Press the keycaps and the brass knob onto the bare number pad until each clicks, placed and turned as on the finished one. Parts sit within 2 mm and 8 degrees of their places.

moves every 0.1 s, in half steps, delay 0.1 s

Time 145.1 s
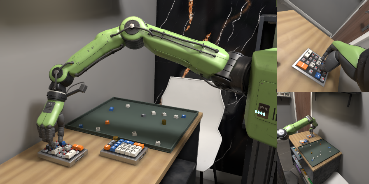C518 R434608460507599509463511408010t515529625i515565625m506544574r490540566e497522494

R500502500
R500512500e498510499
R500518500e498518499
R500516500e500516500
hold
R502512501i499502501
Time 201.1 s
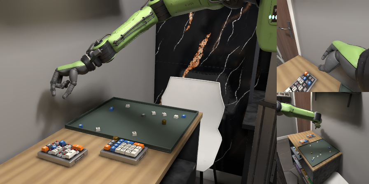C518 R432573485475584452403480514013t515527624i515566626m506544575r490540566e523502534

R504450501e498452499
R504452501e500456500
R504460501e506466502
R503470502e509480502
R502484501
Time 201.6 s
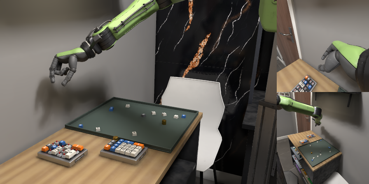C518 R432561485475584452403479514013t515527624i515566626m506544575r490540566e524490534

hold
hold
hold
hold
R502500501500502500500
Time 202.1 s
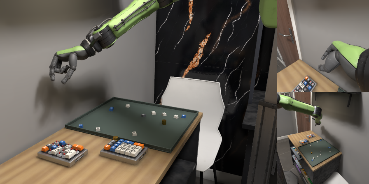C518 R432560485475584451403479514013t515527624i515566626m506544575r490540566e524489534

R511516511501508496500
R523534523502514491500
R536552538506522487500
R547564550507528485500
R556566554508532483500
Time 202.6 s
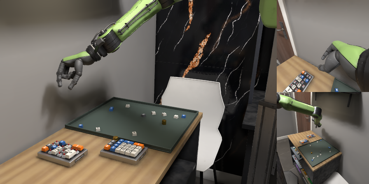C518 R438569492475587457404486525013t515527624i515566626m506544575r490540566e526489535

R561562558508532483500
R564558558507530485500
R567554560508530486500
R571550558507530488500
R574548558507528488500
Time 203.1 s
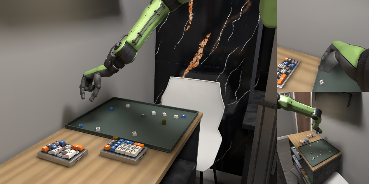C518 R454585507476592469414495551013t515527624i515566626m506544575r490540566e531492538

R577546558504528488500
R578542559506528489500
R581538559506530489500
R584534558506528492500
R584530558506528492500
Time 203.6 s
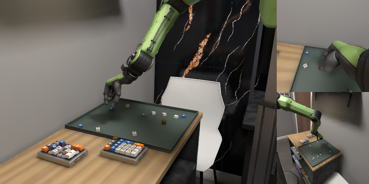C518 R475597523478595479431500572013t515527624i515566626m506544575r490540566e539494541

R585526560508528493500
R587524561509526492500
R588522559509526492500
R588520559508526493500
R588518559507528495500
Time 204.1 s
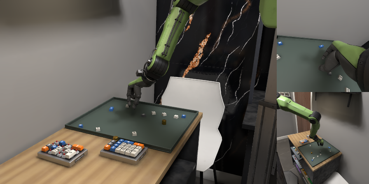C518 R497604539481598491450498587013t515527624i515566626m506544575r490540566e549495545

R587522558505528497500
R586526552502528497500
R573526540497524498500
R551524525494518501500
R526522513496510499500
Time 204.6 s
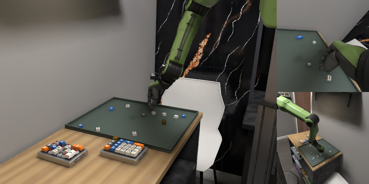C518 R517610553482598497472498596013t515527624i515566626m506544575r490540566e561498547

R509518502
hold
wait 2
R500500500
hold
R500506500500504500500
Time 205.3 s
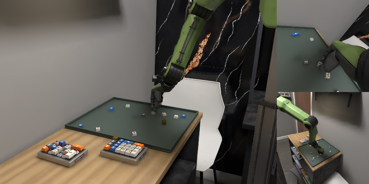C518 R520613554482598496475500597013t515527624i515566626m506544575r490540566e565501546

R502512501502506501500
R502514501
R500516500
R500514500498500499500
R500510500
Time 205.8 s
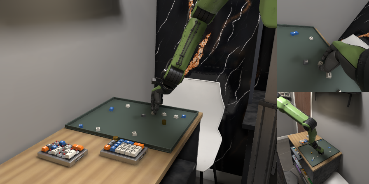C518 R520616554482598497478499597013t515527624i515566626m506544575r490540566e567505544

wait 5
R498500499
hold
hold
hold
Rt500506500i500494500
hold
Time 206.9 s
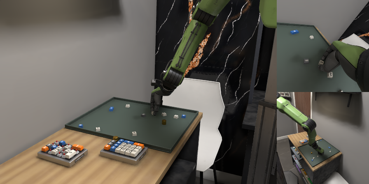C518 R519617554482598496477500597013t515527624i515566626m506544575r490540566e568507544

Ri500493500
Rt500506500i501493500
Rt500501499i500497499
Rt501506498i501494497m500500498r500500499
Ri501493497m500500497r500500497
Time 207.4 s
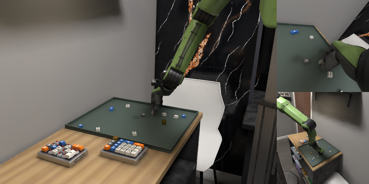C518 R519617554482598496477500597005t515532625i516559626m506544574r490540566e568507544

Rt501508498
Rm500500497r500500497
Rm500500497r500500497
Rt500507498m500500497
hold
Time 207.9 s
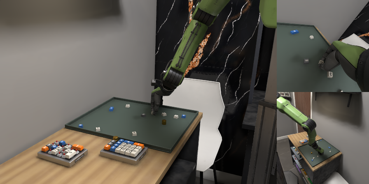C518 R519617554482598496477500597004t515532624i516558625m506544570r490540561e568507544

Rm500500497r500501498
hold
hold
R500492500
R500484500502500501500
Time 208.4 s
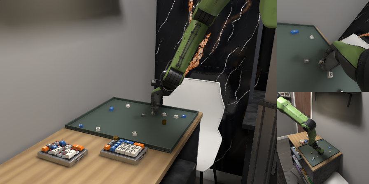C518 R519617554482598496477500597004t515533624i516559626m506544567r490541559e568507544

R500478500
R497476498500498503500
R477470487500490503500
R453464473500482503500
R431466456498476503500
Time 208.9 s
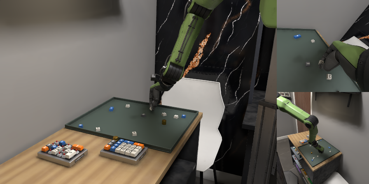C518 R516610552481598496473499596004t515533624i516559626m506544567r490541559e564500546

R418472443493474505500
R413478436491474505500
R411480435489474507500t502506499
R411480435488476509500
R411480435487476510500
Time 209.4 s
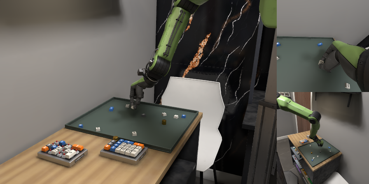C518 R494603536478596485451503587004t515532624i516558626m506544567r490541559e550495545

R411476435487476510500
R412470434487474510500
R415466433489474511500
R417462435489474511500
R421458435489472511500
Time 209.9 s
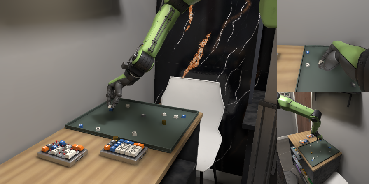C518 R472596518475592469432507573004t516532625i516558625m506544567r490541559e540494542

R424454435489472511500
R425450434489472511500
R428446433487472513500
R432442434488472516500
R434438435488474516500t500507498
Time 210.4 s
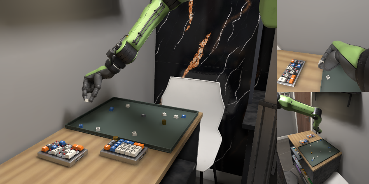C518 R452582500476585453415506553004t516532625i516558625m506544567r490541559e531491538

R439434439486474517500
R440430440486472517500
R446424440486472517500
R453424443486472517500
R465434454488478516500
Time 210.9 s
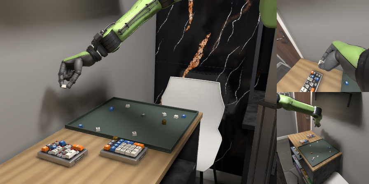C518 R437563484478575438404497529004t515533624i516558626m506544567r490541559e526489535

R478452470491484511500
R490474484495492506500
hold
R500500500499500502500
hold
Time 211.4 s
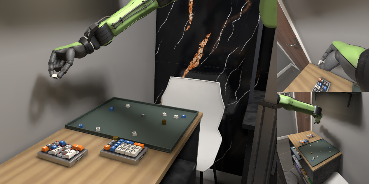C518 R432554478480570432402491520004t515533624i516558626m506544567r490541559e524488534

hold
hold
R501506498
R501516498e500516500
R500528500e500528500
R498538499e500538500
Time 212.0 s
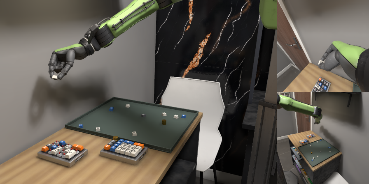C518 R433556478480570432402491520004t515533624i516558626m506544567r490541559e524490534

R498548499e503548500
R498556499e507560501
R500554500e504556501
R498550499e503552500
R498550499e503550500
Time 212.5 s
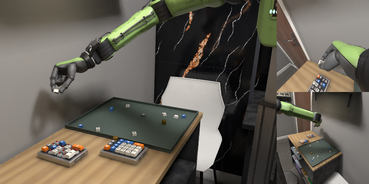C518 R433569478479570431403490520004t515533624i516558626m506544567r490541559e525504534

R497550498e502548501
R497546498e500544500
R497548498e500546500
R497548498e500546500
R496548499e500548500
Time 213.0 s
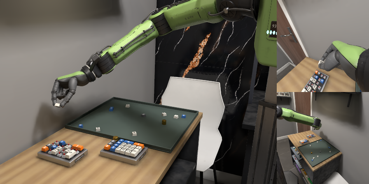C518 R433581478479570432403490520004t515533624i516558626m506544567r490541559e525516534

R496548499e500546500
R497546498e500544500
R497546498e500544500
R497548498e500546500
R498546499e500542500
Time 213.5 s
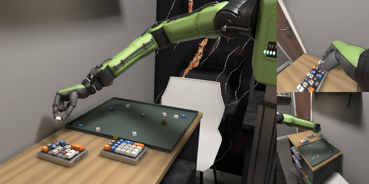C518 R433593478479570431403490520004t515533624i516558626m506544567r490541559e525529534

R498536499e493532499
R498524499e493520499
R498512499e497510500
hold
hold
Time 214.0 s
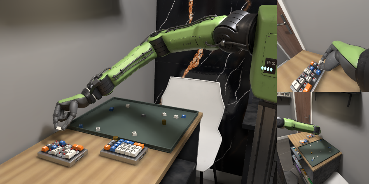C518 R432602478480570431402491520004t515533624i516558626m506544567r490541559e524536534

R504492495504492501500
R503484490509484502500
R504476482512476504500
R506472479515470504500
R507470475516468505500
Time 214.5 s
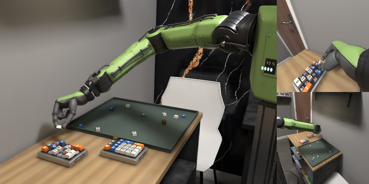C518 R433599476486573434401489509004t515533624i516558626m506544567r490541559e521531533

R507468475516468505500
R507468475516468502500
R507468475516468502500
R508468473518468504500
R505468474516468505500
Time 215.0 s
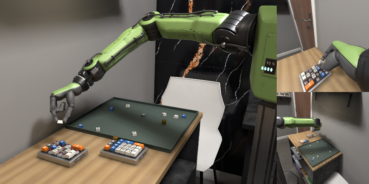C518 R435591470501582443403486478004t515533624i516558626m506544567r490541559e514518528

R505468474516468505500
R507468472516468502500
R507468472518466504500
R508468473518466504500
R509468472516468502500
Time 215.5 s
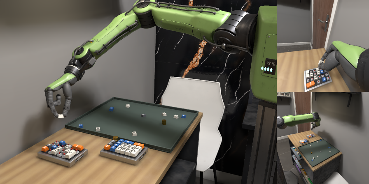C518 R437583463513590459415488448004t515533624i516558626m506544567r490541559e508505520

R508470471516468502500
R507470472518468504500
R507468472516468505500
R508470471515468504500
R508472471516470502500
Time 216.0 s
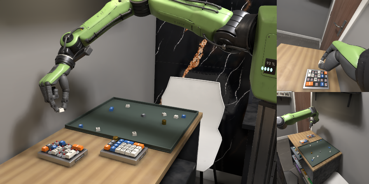C518 R439575457519596478435496424004t515533624i516558626m506544567r490541559e503494508

R507476475513474503500
R505482481509480502500
R503490492504490501500
hold
hold
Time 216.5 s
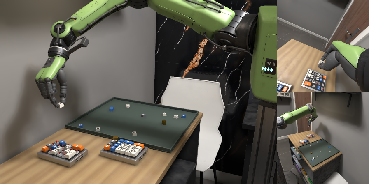C518 R441570452520598492452503413004t515533624i516558626m506544567r490541559e500488499

hold
R501502498
R501508498
R500518500e500518500
R500530500e500534500
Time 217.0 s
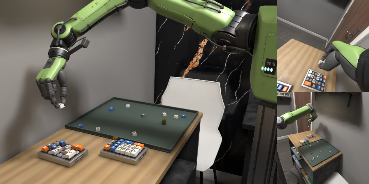C518 R441571452519598492451503413004t515533624i516558626m506544567r490541559e500488499

R498542499e500544500
R498552499e498546499
R500558500e498548499
R500554500t499507498i501494499e498548499
R498548499e500546500
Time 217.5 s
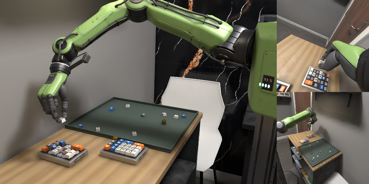C518 R441584452519598493451503413004t515533624i516559626m506544567r490541559e500499499

R498546499e500544500
R498544499e500544500
R498544499e500544500
R498546499e498544499
R498548499e498546499
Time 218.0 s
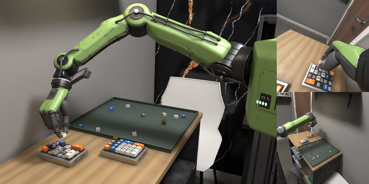C518 R441596452519598493451503413004t514533624i516559626m506544567r490541559e500512499

R498548499e498546499
R498546499t502507498e500544500
R498538499e500542500
R498526499e501536498
R500512500
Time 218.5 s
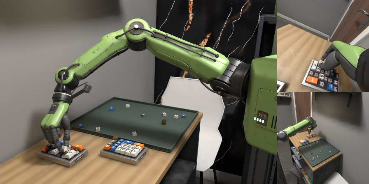C518 R441608452520598492451503413003t515533624i516559626m506544567r490541559e500524499

hold
hold
hold
hold
R500504500499504502500
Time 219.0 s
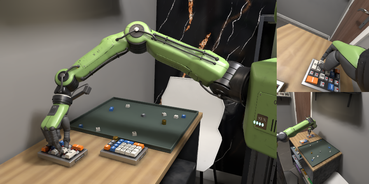C518 R441608452520598492452503413003t515534624i516559626m506544567r490541559e501527499

R501506498495506503500
R503506500
R502506501
R500504500
hold
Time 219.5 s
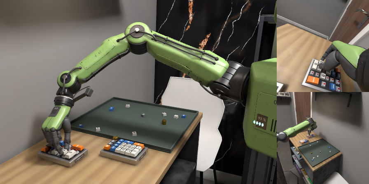C518 R441610452518598489449500414003t515534624i516559626m506544567r490541559e501528501

hold
R500500500498500503500
hold
R499498502498500503500
hold
hold
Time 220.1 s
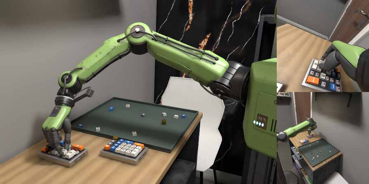C518 R441610452516598488449498414004t515533624i516559626m506544567r490541559e502528502

hold
R503500500
Rt502506499
hold
hold
hold
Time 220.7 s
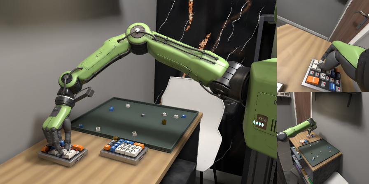C518 R441610452516598488449497414004t516533625i516559626m506544567r490541559e502528503

Rt500505499i500495498
Rt500502499i500498499
Rt500499500i500501500
Rt500498500i500502500
Rt500497500i500504500
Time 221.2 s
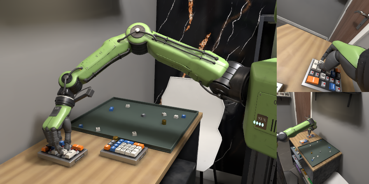C518 R441610452516598488449497414005t516532625i516560626m506544567r490541559e502528503

Rt500495500i499504500
Ri499505500m500500502r500499503
Ri499503500r500499505
Rt499498500i500501499m500500502r500499506
Rm500500502
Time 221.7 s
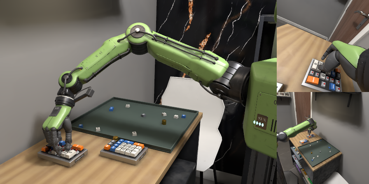C518 R441610452516598488449497414012t516528625i515565626m506544569r490540562e502528503

Rm500500502
Rm500500502r500500501
R500498500500500500500m500500502
R500496500m500500502
R500494500498500499500t500501500m500500502
Rt500502500m500500502
Rm500500502
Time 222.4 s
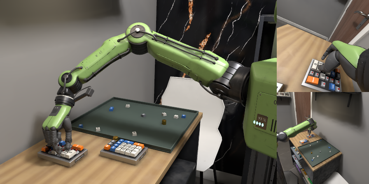C518 R441609452517598487449497414013t515527625i515565625m506544572r490540566e502528503

hold
hold
R503498505506496492500
R509496512510492485500
R509498515510492480500
R509500515510496480500
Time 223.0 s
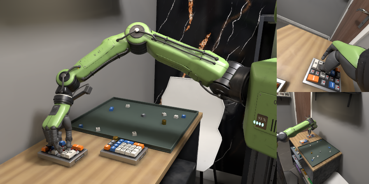C518 R442608453522597491452503412011t515529624i515565625m506544574r490540566e501527500

R505500509507498488500
hold
hold
hold
R500506500e498506499
R500516500e498516499
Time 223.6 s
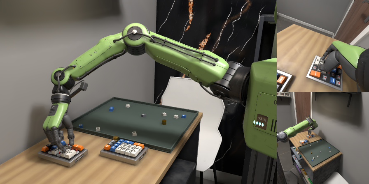C518 R443608455531595496454511412011t515529624i515565625m506544574r490540566e499528496

R500518500e498518499
hold
hold
Ri499501501
hold
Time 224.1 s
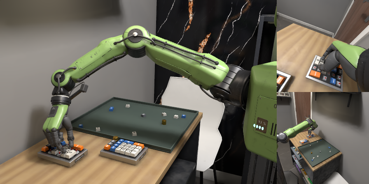C518 R443610455530595496454511412010t515529625i516563625m506544574r490540566e499530496

Ri499502501
Ri499502501
R500504503e498496499
R500492503i499503501e498484499
R502476501e498470499
R501458498i499500500e500458497
R501446498i500499500e500454497
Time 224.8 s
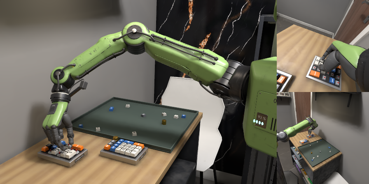C518 R443606456531595496454511412012t515529625i515566626m506544574r490540566e499527496

R500444500e501452498
R500448500e500452500
R502450501i500499499e500454500
R503454500e500454500
R503454500e500454500
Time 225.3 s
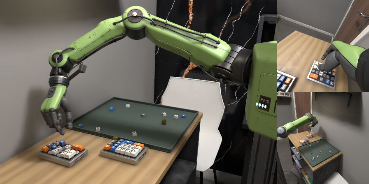C518 R443592455531595496455511412011t515529625i515564625m506544574r490540566e499514496

R502456501e500456500
R502454501e500456500
R500452500e500454500
R501452498e500454497
R501452498e498454499
